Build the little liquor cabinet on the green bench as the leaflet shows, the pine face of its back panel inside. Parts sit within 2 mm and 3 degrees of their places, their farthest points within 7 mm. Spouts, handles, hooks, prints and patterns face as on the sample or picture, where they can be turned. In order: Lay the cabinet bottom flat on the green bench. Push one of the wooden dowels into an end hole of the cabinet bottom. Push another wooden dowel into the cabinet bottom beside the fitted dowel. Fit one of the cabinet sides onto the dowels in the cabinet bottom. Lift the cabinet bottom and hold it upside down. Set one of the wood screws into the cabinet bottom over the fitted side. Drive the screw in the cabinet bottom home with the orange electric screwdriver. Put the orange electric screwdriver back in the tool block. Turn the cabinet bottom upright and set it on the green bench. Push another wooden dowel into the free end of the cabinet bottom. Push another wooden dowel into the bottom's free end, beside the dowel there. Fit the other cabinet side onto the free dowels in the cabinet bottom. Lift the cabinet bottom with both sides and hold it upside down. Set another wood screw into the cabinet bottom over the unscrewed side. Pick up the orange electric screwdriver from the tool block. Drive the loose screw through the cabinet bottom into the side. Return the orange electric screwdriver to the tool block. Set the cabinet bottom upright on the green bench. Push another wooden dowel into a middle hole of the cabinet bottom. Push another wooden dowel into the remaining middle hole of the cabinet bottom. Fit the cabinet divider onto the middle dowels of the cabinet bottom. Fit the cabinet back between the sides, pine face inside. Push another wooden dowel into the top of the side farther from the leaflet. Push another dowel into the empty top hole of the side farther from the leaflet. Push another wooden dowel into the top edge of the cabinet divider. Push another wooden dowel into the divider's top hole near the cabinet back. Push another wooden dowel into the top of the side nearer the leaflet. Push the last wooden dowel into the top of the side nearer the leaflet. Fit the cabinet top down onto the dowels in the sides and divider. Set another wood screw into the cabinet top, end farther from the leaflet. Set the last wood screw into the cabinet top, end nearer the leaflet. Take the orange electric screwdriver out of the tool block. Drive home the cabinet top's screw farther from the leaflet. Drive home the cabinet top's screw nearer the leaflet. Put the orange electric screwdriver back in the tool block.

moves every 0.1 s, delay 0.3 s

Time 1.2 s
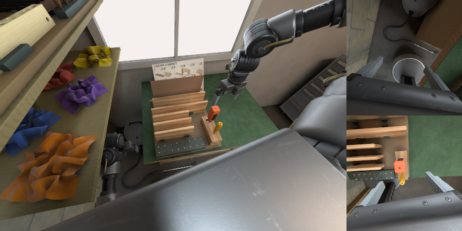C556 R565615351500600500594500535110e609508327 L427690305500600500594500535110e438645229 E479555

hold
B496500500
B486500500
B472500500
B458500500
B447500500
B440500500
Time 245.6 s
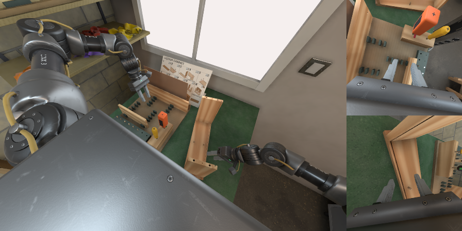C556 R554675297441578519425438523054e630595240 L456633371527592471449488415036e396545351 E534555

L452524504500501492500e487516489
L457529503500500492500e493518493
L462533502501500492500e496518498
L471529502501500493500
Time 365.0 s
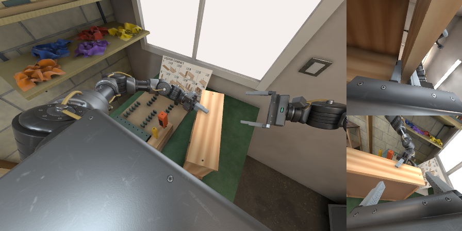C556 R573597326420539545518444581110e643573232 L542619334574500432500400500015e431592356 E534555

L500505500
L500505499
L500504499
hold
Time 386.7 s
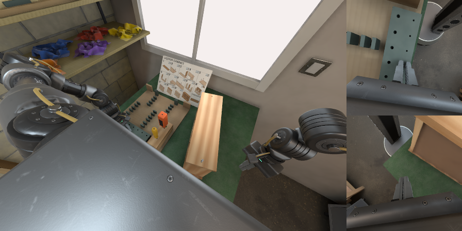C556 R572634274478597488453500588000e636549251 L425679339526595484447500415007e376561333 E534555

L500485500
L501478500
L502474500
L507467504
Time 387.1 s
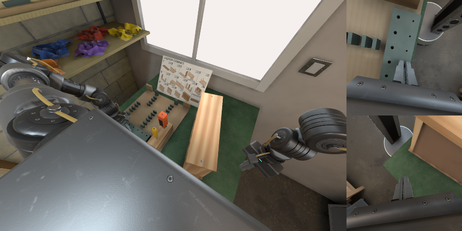C556 R572634274478597488453500588000e636549250 L425677339526595484447500415006e376560333 E534555

L514462509499499499500
L523459515499498499500
L531458519499497499500
L536459522
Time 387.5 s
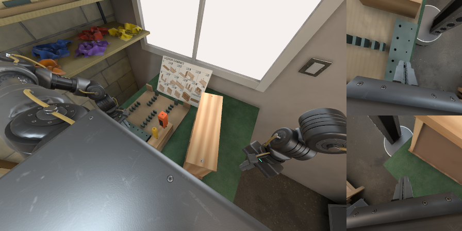C556 R572634274478597488453500588000e636549251 L427665341526595484447501415006e372556328 E534555

L540462524499498500500
L543465523499498500500
L545469522499497499500
L548471521e530495532
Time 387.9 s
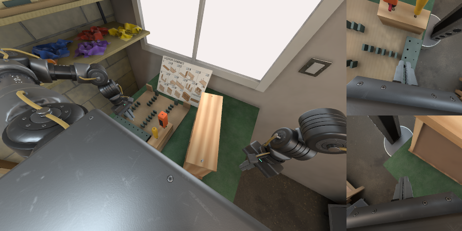C556 R572634274478597488453500588000e636549251 L439648349528595484450500413006e373554330 E534555

L550472520500497500500e535490534
L551473518500497500500
L551476515
L552477513500498500500
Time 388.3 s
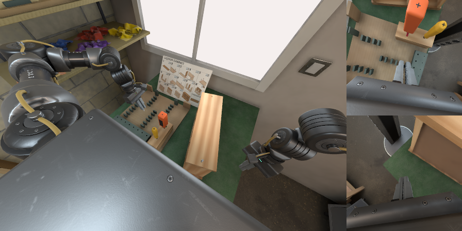C556 R572634274478597488453500588000e636549251 L458636357529594484453500412006e383555341 E534555

L553479512500497500500
L555480511500497500500
L556480509500498499500
L556481507501497499500
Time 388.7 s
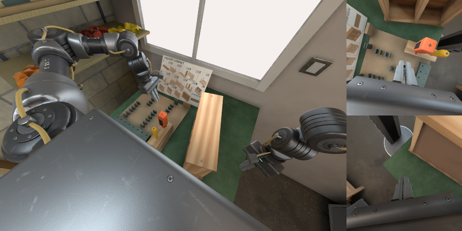C556 R572633274478597488453500588000e636549250 L479625364529595485456499410006e399550354 E534555

L556483505501497500500
L556485502501497500500
L558485501500497500500e555488509
L558487499500497500500
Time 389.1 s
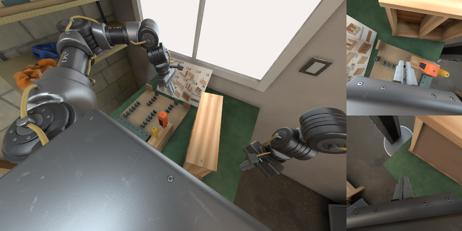C556 R572633274478597488453500588000e636549250 L502617367530594487460500408006e419546362 E534555

L558489498501497500500
L558492496501497500500
L557494495501496500500
L556499494501496500500
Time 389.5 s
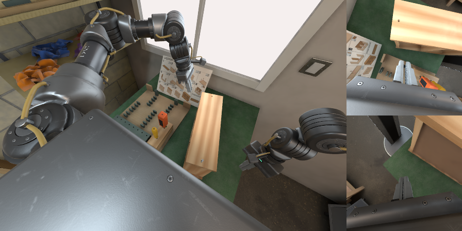C556 R572634274478597488453500588000e636549251 L526612367530595488464499407006e442542367 E534555

L552502495501496500500
L539504497
L527504498500498500500
L513503500
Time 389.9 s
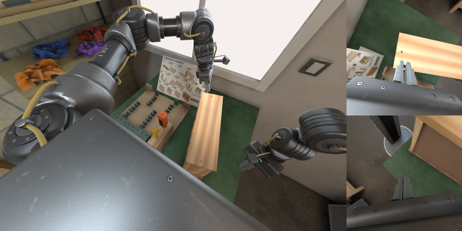C556 R572634274478597488453500588000e636549251 L549610366530595490468500405006e465540365 E534555

hold
hold
hold
hold
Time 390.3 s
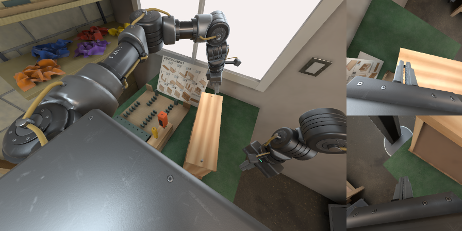C556 R572634274478597488453500588000e636549251 L559612365530595491471500404006e478541362 E534555

L495502500
L491505501e493499502
L491506502
L494506501
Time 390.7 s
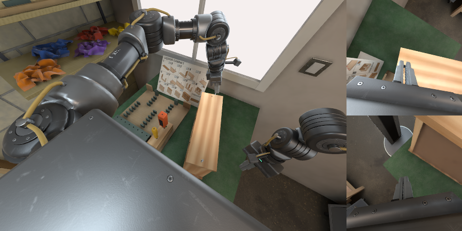C556 R572634274478597488453500588000e636549251 L559612365530595491471500404006e478541362 E534555

L498507500
L500509500
L501510500
L500510500
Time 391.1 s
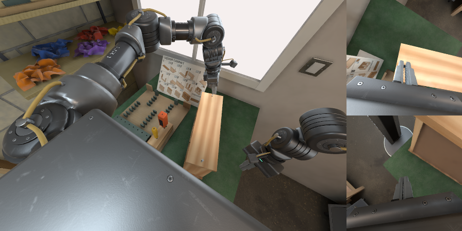C556 R572633274478597488453500588000e637549250 L556614365530595491471500404006e475541363 E534555

L499506500
hold
L500500500
hold
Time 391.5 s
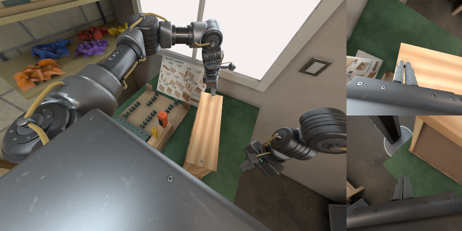C556 R572634274478597488453500588000e636549251 L556618366530595491471500404006e475544363 E534555

hold
L500500500500500500514
hold
hold
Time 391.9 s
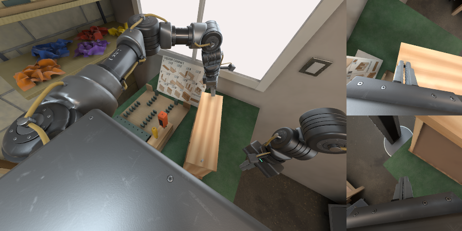C556 R572634274478597488453500588000e636549251 L556618366530595491471500404006e475544363 E534555

hold
L500494499
L500484499
L495480499500501500540
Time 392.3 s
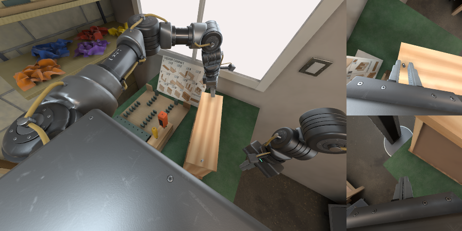C556 R572634274478597488453500588000e636549250 L556618366530595491471500404020e475544363 E534555

L485484496500502501540
L472492493500503501540e472490506
L458498491500504500535e460489507
L448503489499506500500e449495508
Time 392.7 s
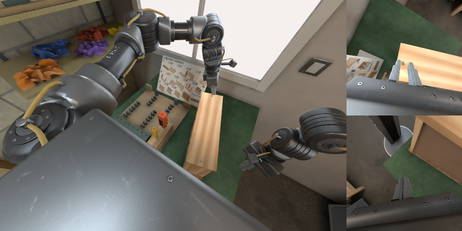C556 R572634274478597488453500588000e636549251 L554613365530595491470500405024e474542363 E534555

L446505486499506500500e448502506
L446506484499506500500
L447506482499506499500
L450506481499506499500
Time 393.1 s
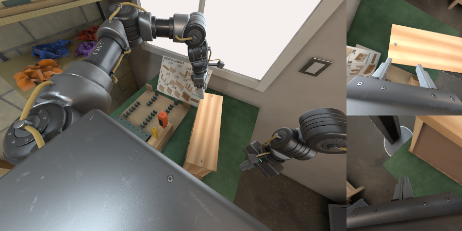C556 R572634274478597488453500588000e636549250 L537612361529595489464500407066e459538366 E534555

L450508479499506500500
L449509477499506500500
L451511476499506499500e454507489
L454513475499506499500
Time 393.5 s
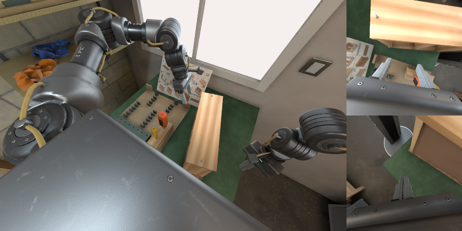C556 R572634274478597488453500588000e636549250 L516615354529595486457500410066e438541366 E534555

L458516476500506499500
L466516480500505500500
L476513486500503500500
L487509492499502500500
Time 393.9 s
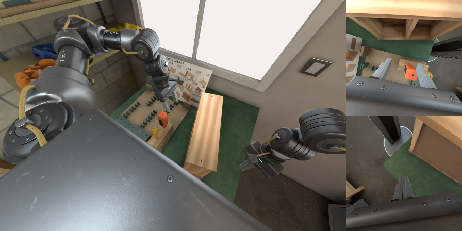C556 R572634274478597488453500588000e637549250 L496620344529594483449500414066e419545362 E534555

L495504497
hold
L500500500
hold
